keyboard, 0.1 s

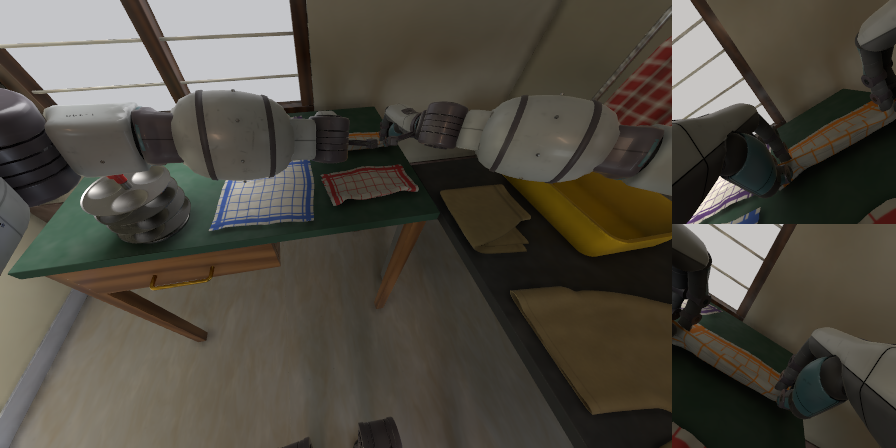R 160 397 654, -12 90 42, -18 -43 88, 0, tips 19 55 152, 29 71 156, 6 70 152. L -26 395 615, -6 90 44, 17 44 -88, 0, tips 24 -56 150, 30 -75 153, 5 -63 154. Base. Head -12 52. Camera 1230, 0 78 62, 100 0 0

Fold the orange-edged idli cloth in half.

R> d1 r1 z2 thumb -1 -18 4 index 0 13 2 middle 0 7 1 L> r1 s1 z5 thumb -1 16 3 index 1 -7 2 middle -1 -13 1
